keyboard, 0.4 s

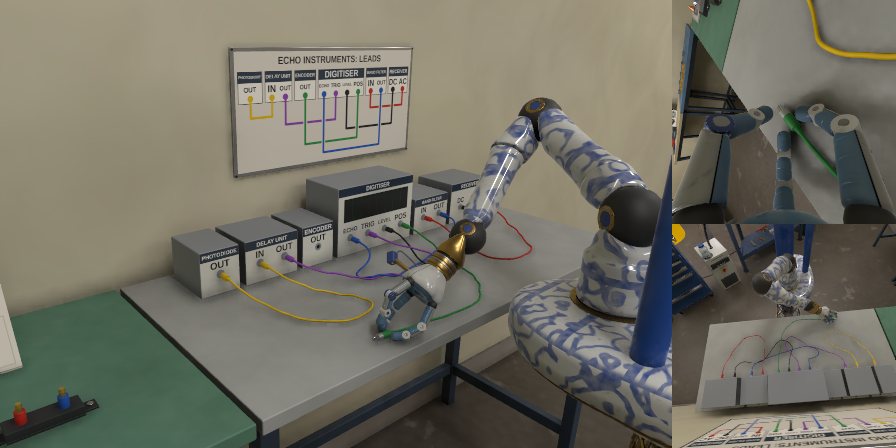R 114 550 987, -67 60 -44, 50 80 34, 30, tips 0 -23 147, 20 12 147, -20 12 147. Base. Camera 1435, 1 33 95, 100 -2 0

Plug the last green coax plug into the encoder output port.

> f7
